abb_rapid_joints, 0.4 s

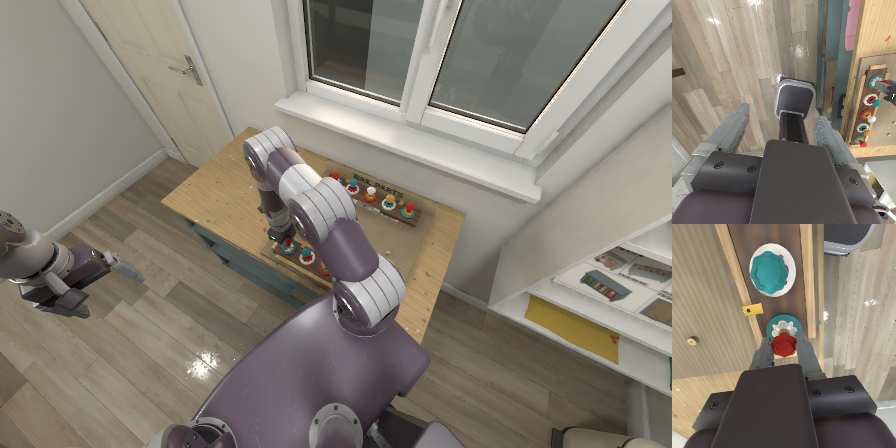R joints 4 55 20 93 0 12 157, 446 -217 89, 0 0 -100, -32 95 0, 34. L joints -2 3 23 98 0 56 2, 415 178 412, 0 0 -100, 0 -100 0, 94. Torso joints 829. Base. Head -43 57. Camera -6 -47 912, 40 -37 -84, -68 -73 0
T_ROB_R: MoveAbsJ [4.3,55.5,19.5,92.7,0.3,11.9,156.9], vmax, fine, tool0;
T_ROB_R: g_MoveTo 33.6;
T_ROB_L: MoveAbsJ [-1.8,3.1,22.9,97.9,0.0,56.1,1.8], vmax, fine, tool0;
T_ROB_L: g_MoveTo 94.0;
Set_torso [829.5];
Set_base [0.0,0.0,0.0];
Set_head [-42.7,57.3];

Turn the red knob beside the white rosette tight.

T_ROB_R: MoveAbsJ [4.4,55.5,19.6,92.6,0.2,12.1,163.5], vmax, fine, tool0;
T_ROB_R: g_MoveTo 28.7;
T_ROB_L: MoveAbsJ [-1.9,3.1,22.9,97.9,0.0,56.1,1.9], vmax, fine, tool0;
